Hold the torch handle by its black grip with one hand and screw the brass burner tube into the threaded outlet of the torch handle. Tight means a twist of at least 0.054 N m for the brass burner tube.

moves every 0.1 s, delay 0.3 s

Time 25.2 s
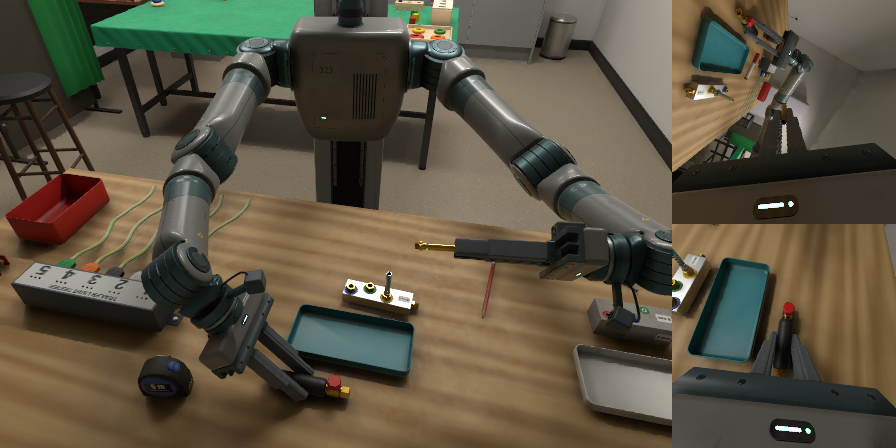C540 R486658340560579488479500402027e433609433 L541607364402508518483418445008e602617436

R499476506 L499499502541497492500
R500462509498500499500 L499498503556495489500
R500454514 L499498503562495488500
R500450523497499499500 L499498503563495487500
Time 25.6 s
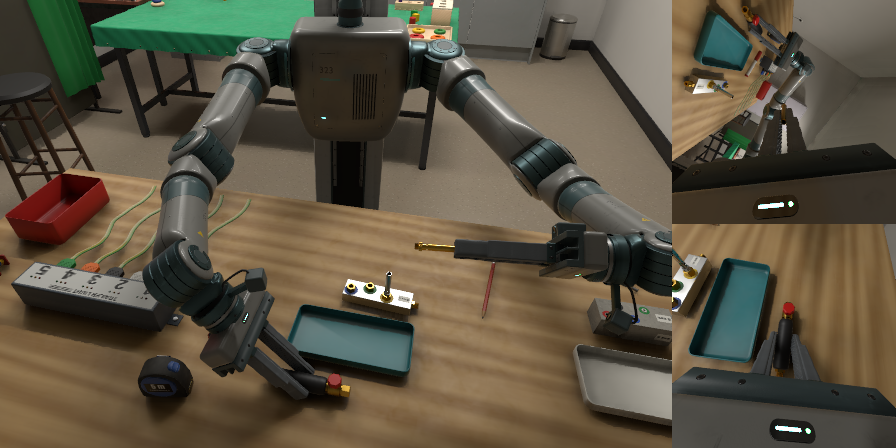C540 R486658340560579487479500402027e431610433 L541607364402508518482423439008e602616435

R500446530496499498500 L499499502563495487500
R501446537496499498500 L499499502563495487500
R503447542496499498500e464497511 L499498502564495487500
R506449545497499498500 L499498502564495488500
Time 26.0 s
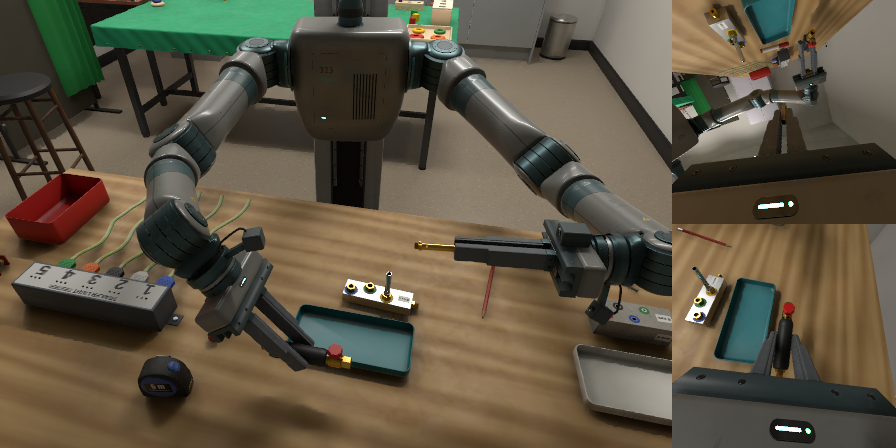C540 R486644344560579485479498402027e422607435 L540607364402508518481482404008e604616436

R509453546496499498500 L499499502561495488500e494497497
R513458544496499498500 L493500504543497492500
R517464540496498498500 L486500505
R523472530496498497500 L487500505
